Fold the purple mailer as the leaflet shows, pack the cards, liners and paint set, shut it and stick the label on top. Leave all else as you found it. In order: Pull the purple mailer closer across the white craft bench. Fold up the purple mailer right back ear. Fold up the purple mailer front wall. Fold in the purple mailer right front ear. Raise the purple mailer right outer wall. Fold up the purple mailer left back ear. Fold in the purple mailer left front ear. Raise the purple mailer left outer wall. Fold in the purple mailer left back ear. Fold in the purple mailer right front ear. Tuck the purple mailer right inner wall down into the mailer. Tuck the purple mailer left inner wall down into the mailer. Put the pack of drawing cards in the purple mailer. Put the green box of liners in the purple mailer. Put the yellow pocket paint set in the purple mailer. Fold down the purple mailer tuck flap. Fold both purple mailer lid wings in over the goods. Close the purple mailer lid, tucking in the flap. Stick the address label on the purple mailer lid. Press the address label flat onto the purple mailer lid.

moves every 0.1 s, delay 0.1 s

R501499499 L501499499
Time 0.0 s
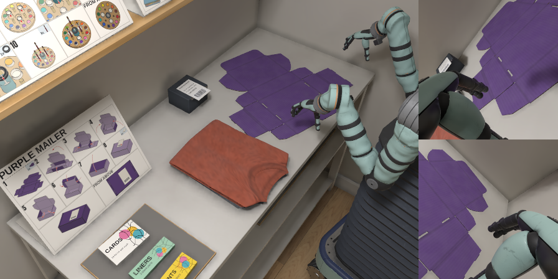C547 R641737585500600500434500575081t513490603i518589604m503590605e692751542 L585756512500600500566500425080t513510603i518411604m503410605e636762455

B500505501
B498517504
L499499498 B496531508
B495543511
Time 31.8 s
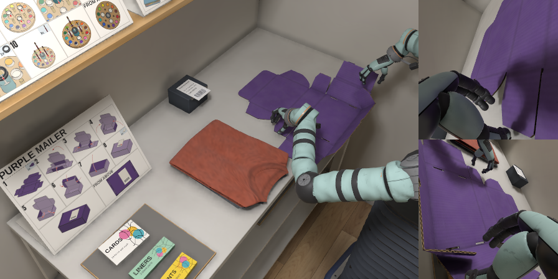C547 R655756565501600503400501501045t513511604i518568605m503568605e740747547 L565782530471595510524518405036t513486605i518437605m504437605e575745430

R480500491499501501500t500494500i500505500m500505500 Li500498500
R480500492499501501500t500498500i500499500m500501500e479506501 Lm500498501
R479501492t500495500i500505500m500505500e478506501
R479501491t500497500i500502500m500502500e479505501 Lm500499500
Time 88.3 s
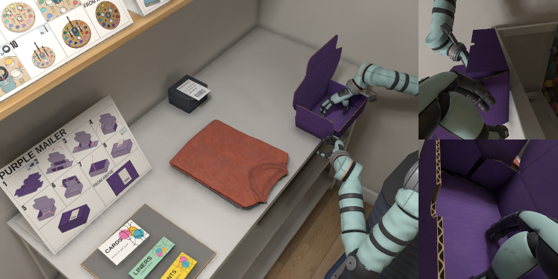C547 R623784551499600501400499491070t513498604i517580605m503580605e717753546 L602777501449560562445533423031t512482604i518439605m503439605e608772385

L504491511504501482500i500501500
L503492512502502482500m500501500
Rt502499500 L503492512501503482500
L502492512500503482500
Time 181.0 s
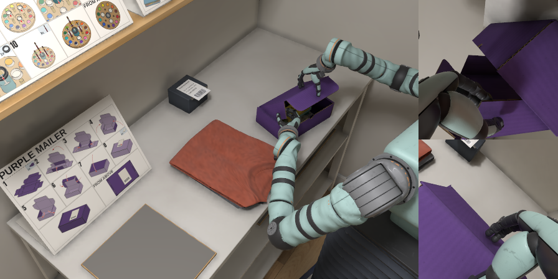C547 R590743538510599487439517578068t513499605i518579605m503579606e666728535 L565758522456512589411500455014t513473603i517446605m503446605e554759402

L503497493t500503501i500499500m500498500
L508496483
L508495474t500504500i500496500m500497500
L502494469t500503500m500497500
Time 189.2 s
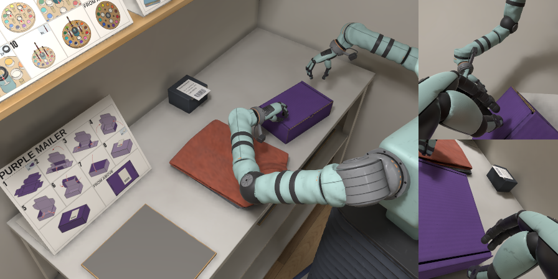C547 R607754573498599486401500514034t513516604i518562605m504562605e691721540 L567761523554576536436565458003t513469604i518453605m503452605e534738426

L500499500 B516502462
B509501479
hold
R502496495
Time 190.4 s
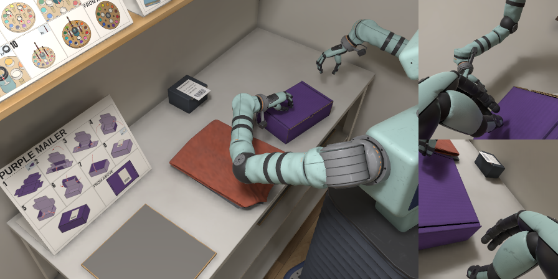C547 R616755580497599486403500523034t513516604i518562605m504562605e699721540 L573761535556577531433564463003t513469604i518453605m503452605e530738443

R470497481500491500500 L484495502496485503500
R467498479500490500500 L483495502496484503500i500498500m500499500
R469498480501490500500 L483494502496483504500t500501500
R475498483501492500500 L484493502496482504500t500501500m500499500
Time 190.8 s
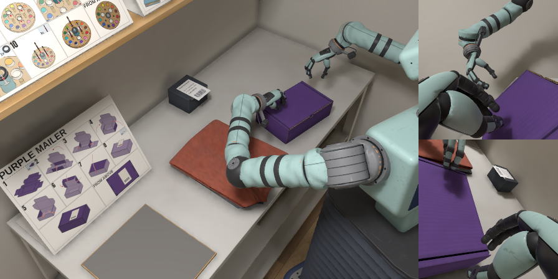C547 R603755572499599486400500508034t513516604i518562605m504562605e690722541 L565759536545581538441558444005t513470604i518452605m503451605e525736437

R487498489500496500500 L485493502495482504500
R497498496 L484494502495483504500t500501500i500499500m500499500
R501498499 L484494503496483504500e484466500
L484494504496483504500t500501500m500499500e485462503
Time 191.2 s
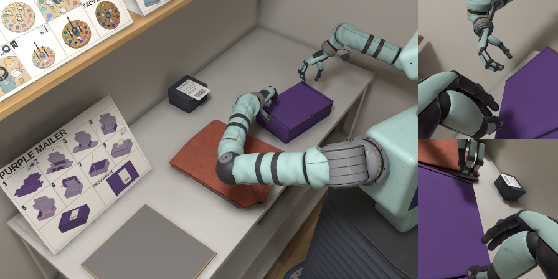C547 R598755569500599486400500503034t513516604i518563605m504562605e684722541 L557757538529586541455550426007t513471604i518451605m503451605e518727433

L484493503495483503500e491475503
L485493502495483503500t500501500i500499500m500499500e499498500
L485493503496482504500t500501500e504511499
L484494504496481504500t500501500m500499500e506514502
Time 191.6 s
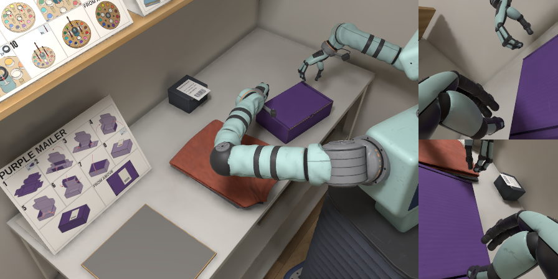C547 R598754569500599486400500503034t513516604i518563605m504562605e684722541 L549755540514590540474543413009t513472604i518450605m503450605e513717433

L482495504496481504500e507513504
L482495504497482504500t500501500i500499500m500499500e507512506
L480496505500482504500
L478498505503482504500t500501500m500499500
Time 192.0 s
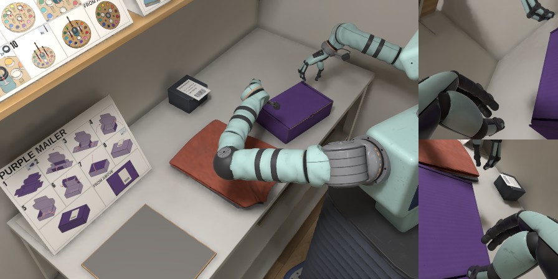C547 R598755569500599486400500503034t513516604i518563605m504562605e684722541 L541754542498593538496538407011t512473604i518449605m503449605e516722434

L476499505506482504500
L475500505508483504500t500501500i500499500m500499500
L476502505508484504500
L476502505509483504500t500501500m500499500
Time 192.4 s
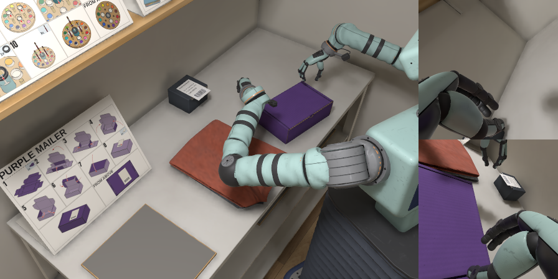C547 R598754569500599486400500503034t513516604i518563605m504562605e684722541 L530753545483588544518546413013t512473604i518448605m503448605e519730434

L476502506509483504500
L475502506509484504500t500501500i500499500m500499500
L475502506509484504500
L476503506509483504500t500501500i500499500m500499500
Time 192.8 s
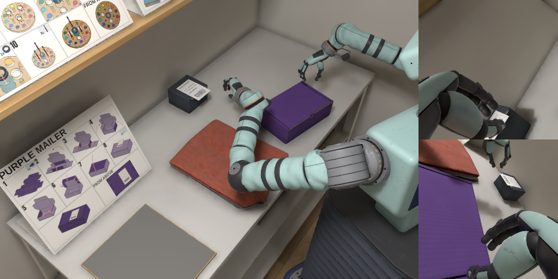C547 R598754569500599486400500503034t513516604i518563605m504562605e684722541 L518754548467581549534559427015t512474604i518447605m503447605e526739435

L476503506509483504500e518511514
L476504507509484504500i500499500m500499500
L478512510508485504500
L481520512507486503500
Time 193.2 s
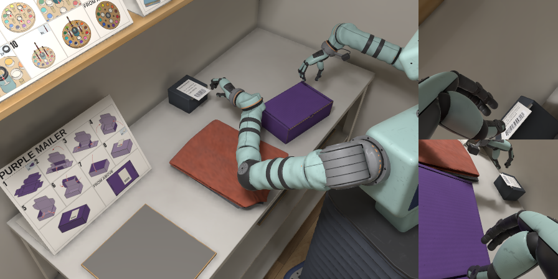C547 R598754569500599486400500503034t513516604i518563605m504562605e684722541 L506756552451571550546570446016t512475604i518446605m503446605e534744441

L485524513506488502500
L489522512505491502500
L495513506502495502500
hold
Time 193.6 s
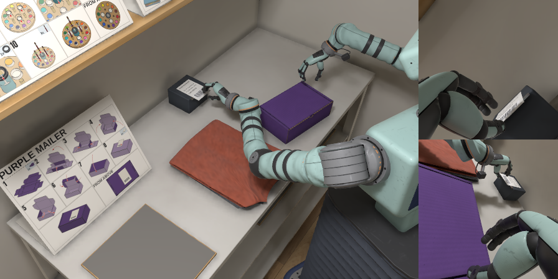C547 R598755569500599486400500503034t513516604i518563605m504562605e684722541 L500765558441565548551576459017t512475604i518446605m503446605e543744452

R500498498
L500500497500499499500
L500500498
L500500500i500501500m500501500
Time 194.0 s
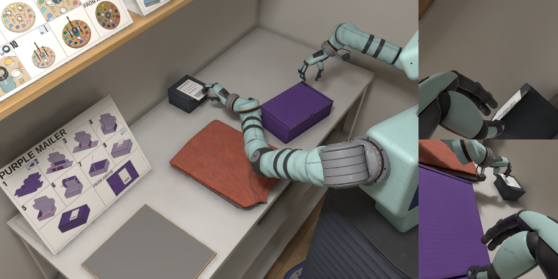C547 R598754569500599486400500503034t513516604i518563605m504562605e684722541 L500765557441565547552576460017t512475604i518446605m503446605e544744453

L497502503
L493505505
L491504506
L492500505
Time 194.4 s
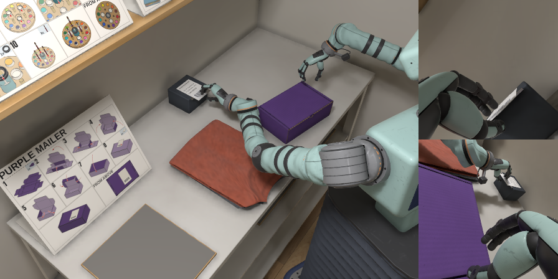C547 R598755569500599486400500503034t513516604i518563605m504562605e684722541 L498768560440565546552576460016t512475604i518447605m503446605e545742456

L496498502
hold
hold
Lt500497500i500503500m500503500
Lt500495500i500505500m500505500
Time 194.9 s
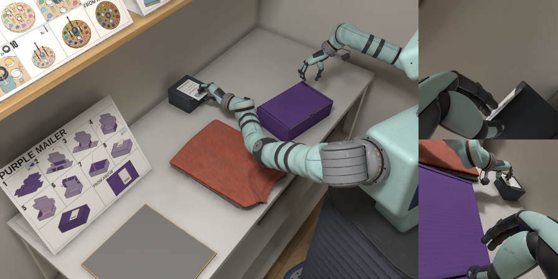C547 R598754569500599486400500503034t513516604i518563605m504562605e684722541 L496768561441566546552575460016t512475604i518447605m503446605e546739459

Lm500505500
Lt500495500i500505500m500505500
Lt500496500i500505500m500501500
Lt500496500i500506500
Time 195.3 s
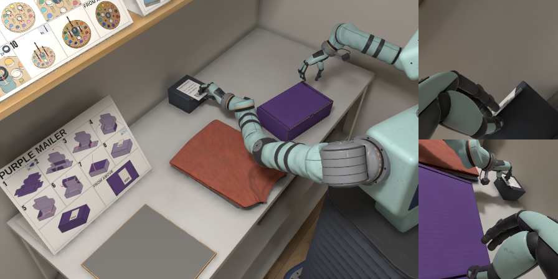C547 R598754569500599486400500503034t513516604i518563605m504562605e684722541 L496768561440566546552575460006t512470605i518452606m503451606e546739459

Lt500495500i499501500
Lt501492498i499506498m500503499
Lt501492497i499507497
Lt501491497i499509497m500505499
